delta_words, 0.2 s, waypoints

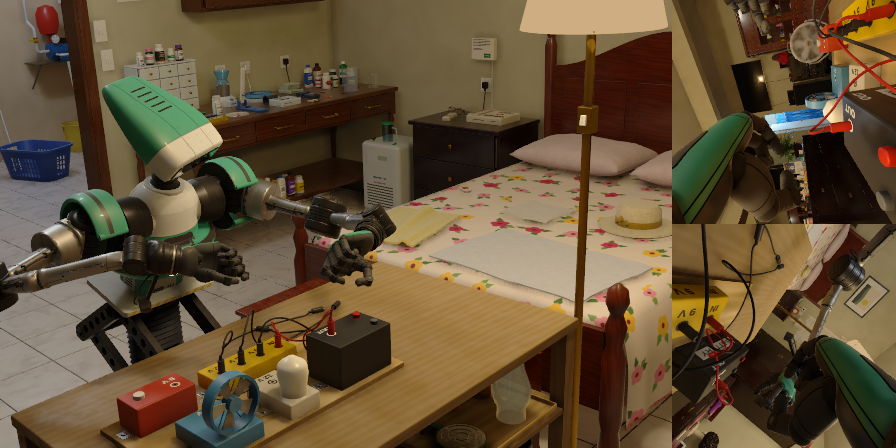R -214 608 1554, 90 16 -40, 37 21 91, 11, tips 18 28 106, 18 66 107, 7 43 74, -10 40 66, -22 39 59. L 2 612 1511, 18 40 -90, 92 27 30, 11, tips 18 -28 106, 17 -65 108, 7 -43 74, -10 -40 66, -22 -39 60. Camera 815, -1 31 95, 100 5 0

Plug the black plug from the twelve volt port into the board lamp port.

R right 48 up 8 away 79 tipnear 27 ccw 18 tipright 2 close 1t500500500i500500500m500500500r500500500l500500500 L right 0 tipaway 0t500501500i500499500m500500500r500500500l500500500
